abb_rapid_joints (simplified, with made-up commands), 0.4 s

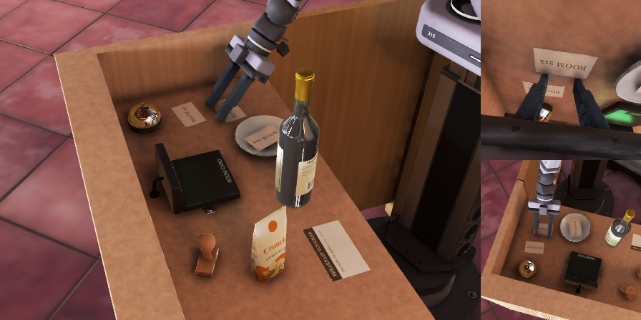R joints 41 55 102 -64 -22 35, 538 -290 767, 61 -8 -79, 12 99 0, 44. Torso joints 793. Camera 1130 620 1593, -43 -60 -67, -81 58 1
MoveAbsJ [40.9,55.4,101.9,-64.3,-22.3,34.8], v10, fine, tool0;
g_MoveTo 43.9;
Set_torso [792.5];

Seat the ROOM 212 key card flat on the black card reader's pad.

MoveAbsJ [40.3,54.6,104.8,-54.5,-21.4,28.8], v100, fine, tool0;
g_MoveTo 44.2;
